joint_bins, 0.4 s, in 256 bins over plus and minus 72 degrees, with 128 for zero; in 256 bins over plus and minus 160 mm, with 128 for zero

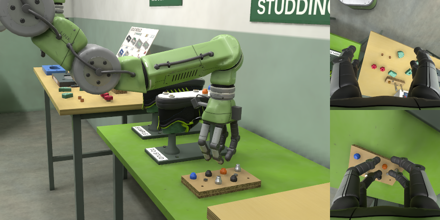R joints 23 16 19 66 136 126 108, 525 -381 818, 0 1 -100, 100 8 0, 22, tips 18 -17 146, 18 20 146, -18 16 145, -18 -15 145. L joints 21 -10 83 44 106 164 -4, 484 350 1006, 0 0 -100, 0 100 0, 126, tips 18 74 147, 18 -74 147, -18 -74 147, -18 74 147. Torso joints 739. Base. Camera -193 -936 1159, 67 70 -24, 73 -69 2

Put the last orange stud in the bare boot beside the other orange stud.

128 128 127 127 129 126 128 46 128 128 128 128 128 128 128 128 128 128 128 128 128 128 128 128 128 128 128 255 128 128 128 128 128 128 128 128 128 128 128 128 128 128 128 128
